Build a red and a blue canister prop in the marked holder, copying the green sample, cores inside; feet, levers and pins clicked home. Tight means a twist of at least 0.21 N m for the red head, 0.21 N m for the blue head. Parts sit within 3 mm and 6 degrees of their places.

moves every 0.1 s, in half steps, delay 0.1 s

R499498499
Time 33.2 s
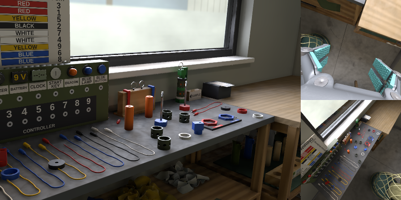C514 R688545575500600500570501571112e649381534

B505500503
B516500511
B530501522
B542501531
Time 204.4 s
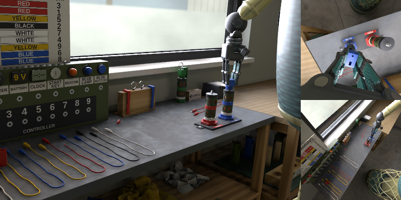C514 R586560594500600500402500481023e665414578

R499504498498580501500e479484499
R497504500500598500500e469480499
R497504500500604500500
R498504501498606501500e459474496
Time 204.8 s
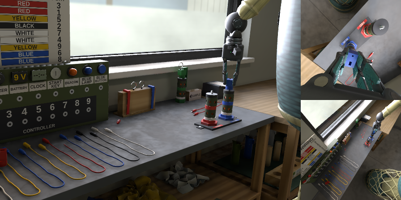C514 R586561594500600500412500547023e658409578

R498504501500608500500e458474495
R500504500500610500500
R498504501500610500500e440466491
R498504501500612500500
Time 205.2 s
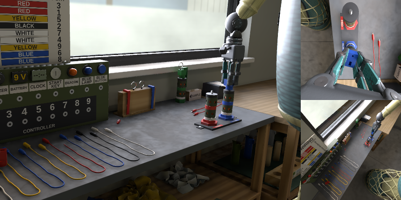C514 R585561594500600500474500596023e647402576

R498504501500616500500
R500504503500618500500e418466486
R500504503500616500500
R501502502500616500500
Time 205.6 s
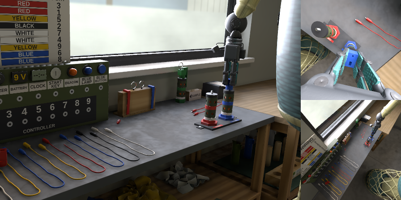C514 R585561594500600500557500582023e630394572

R500502503500618500500
R500502503500616500500
R500502503500618500500
R501502502500618500500e446494486
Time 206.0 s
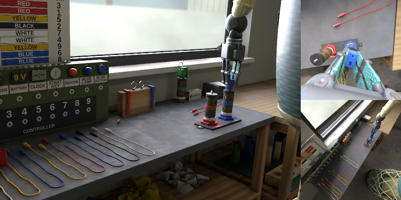C514 R586561594500600500600500508023e613389567

R501502502500616500500
R502502503498612501500
R500502503498604501500
R500502503500576500500
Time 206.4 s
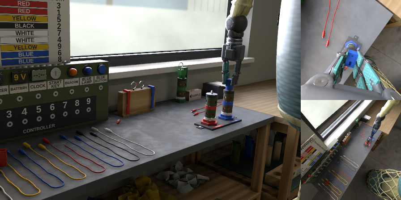C514 R586561594500600500573500432023e604388564

R500502503500536500500
hold
hold
R500500500
hold
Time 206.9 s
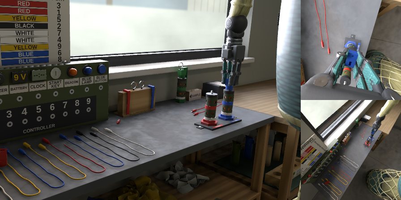C514 R586561594500600500562500421023e601388563

hold
hold
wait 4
R500500500500500500537
hold
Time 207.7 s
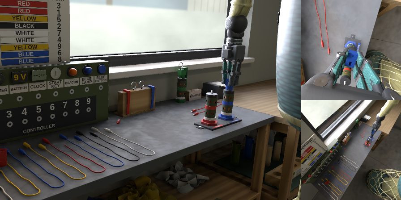C514 R586561594500600500562500421026e601388563

hold
hold
R499498498500492500500
R499500498500460500500
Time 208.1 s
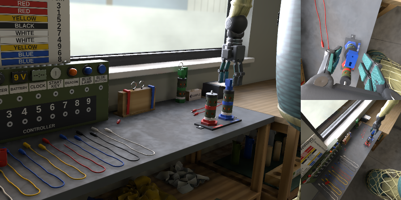C514 R586561594500600500564500423061e602388563

R500502500500426500500
R500502500500404500500
R500500500500396500500
R499500498500394500500e554508517
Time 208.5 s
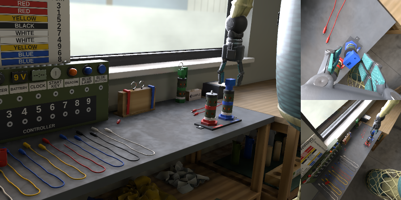C514 R586561594500600500598500479061e609389566

R498498497500392500500
R499498498500392500500
R500500497500392500500e568516518
R499500498501394502500
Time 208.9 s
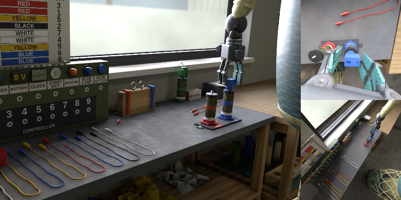C514 R586561594500600500581500558061e623392570

R499500498501394502500e579526520
R499500498500394500500
R500500497500394500500e579536517
R499500498502392499500e575536515
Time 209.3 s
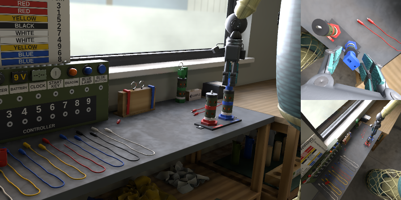C514 R586561594500600500514500599061e641398574

R499500498502394499500
R499498498500404500500
R500500497500418500500e549530507
R499498498501452502500
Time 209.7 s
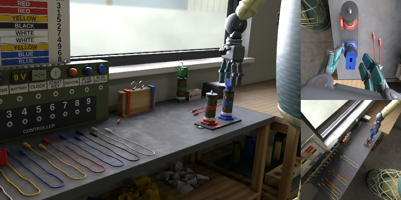C514 R586561594500600500444500583061e653406577

hold
R499500498
hold
R499498498500500500460
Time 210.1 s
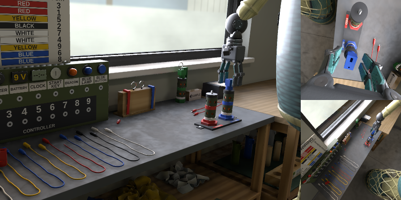C514 R586561594500600500438500579061e655406577

R499498498500500500460
R499500498500500500460
R499500498500500500463
R500500500
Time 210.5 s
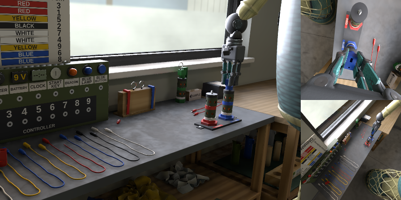C514 R586561594500600500438500579024e655406577

hold
R500500500500510500500
R500500500500542500500
R500500500500576500500e461476495
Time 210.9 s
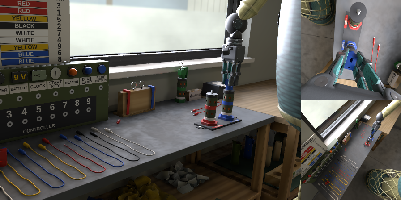C514 R586561594500600500450500586023e652405577

R500500500499596498500
R500500500500606500500e437466488
R500500500500608500500
R500500500499610498500
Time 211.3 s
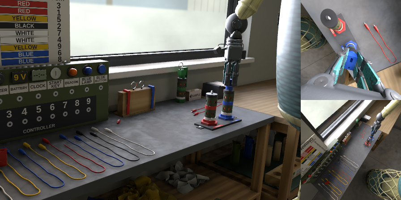C514 R586561594500600500524500597023e639398574

R500500500500612500500
R500500500500612500500
R500500500499610498500e434480483
R501498502500608500500
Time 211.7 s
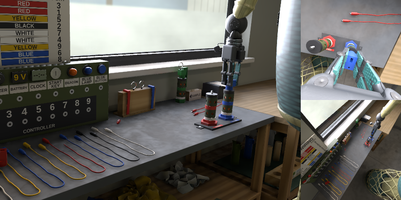C514 R586561594500600500588500547023e621391570

R501498502498610501500
R501498502498610501500
R501498502500608500500
R500498503500608500500
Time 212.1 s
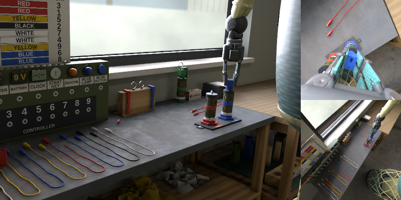C514 R586562594500600500594500466023e608389566

R500498503500600500500
R500498503500584500500
R500498503500548500500
hold
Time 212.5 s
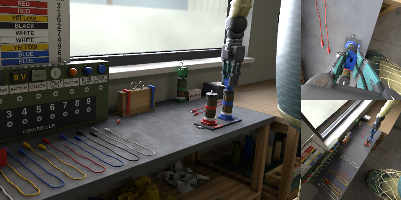C514 R586562594500600500559500419023e601388563

hold
R500500500500500500500
hold
hold
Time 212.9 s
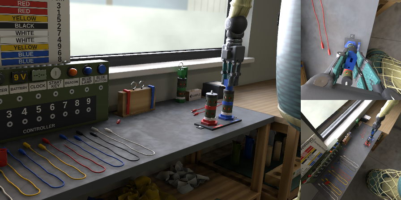C514 R586562594500600500557500418023e600388563

hold
R500500500500500500500
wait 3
R500500500500498500537
hold
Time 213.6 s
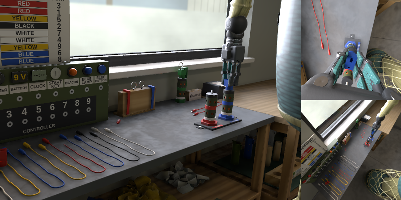C514 R586562594500600500557500418027e600388563

hold
R500498497500500500500
R500498497500498500500
R499498498500468500500
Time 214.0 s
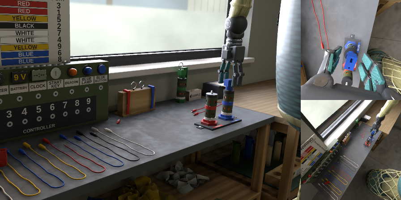C514 R586562594500600500558500418061e600388563

R498498501500430500500
R500498500500404500500
R500500500500390500500
R499500498500384500500e556508517
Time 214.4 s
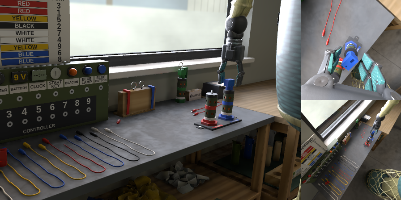C514 R586561594500600500596500472061e608389566

R499500498500384500500
R500498497500386500500
R500500497500386500500e572516520
R499500498500384500500
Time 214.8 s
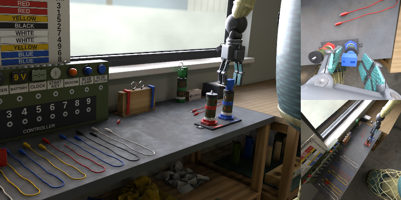C514 R586561594500600500582500557061e623392570

R499500498500386500500
R499500498501384502500e589532519
R499500498501384502500
R499498498500384500500e582540517
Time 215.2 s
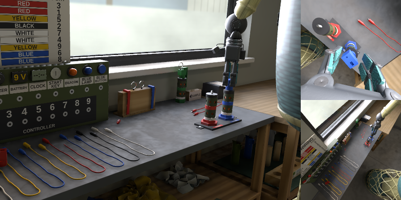C514 R586562594500600500508500600061e641399575

R500500497500388500500e572540515
R499500498501392502500e561538510
R499500498503394500500e555536508
R497498500502394499500
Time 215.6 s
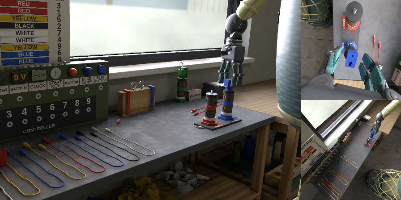C514 R586561594500600500432500573061e656407577

R496500498500394500500e539532508
R496500498500396500500e538532506
R498500497500396500500
R499500496500398500500e528524503
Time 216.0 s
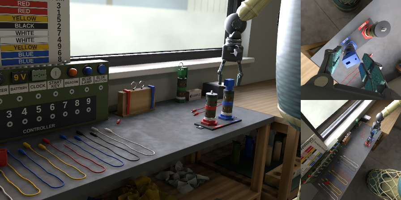C514 R585562594500600500400500502061e663413579

R498498497501400502500
R499498496501408502500e521520501
R499498496500442500500
R500500497500480500500
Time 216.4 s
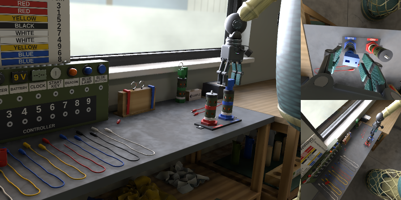C514 R585561594500600500418500443061e668417579

R499500498
hold
R499498498500500500460
R499498498500500500460
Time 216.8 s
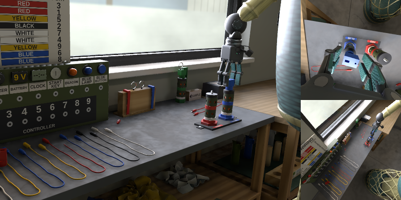C514 R585561594500600500419500441059e668417579

R499500498500500500460
R499500498500500500460
R499500498500506500490
R499500498500536500490e496498501
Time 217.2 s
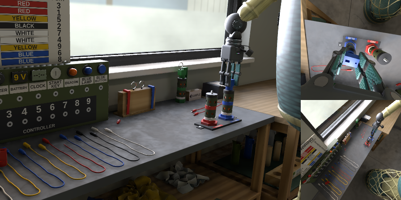C514 R585561594500600500418500443036e667417579

R499500498500572500490
R498500501499594498500e479482499
R498500501499602498500e476482498
R500500500500606500500e472478497
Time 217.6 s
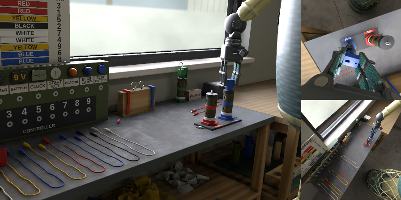C514 R585561594500600500400500503036e663414579

R500500500499606498500
R501500502497606500500e464472496
R500500500497606500500e464474496
R503500500499606498500e458472495
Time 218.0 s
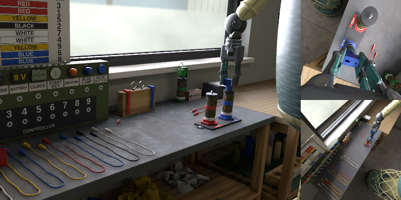C514 R585561595500600500433500574036e655407577

R503500500499608498500
R502500499499612498500e441466490
R502500499499614498500
R502500499497614500500
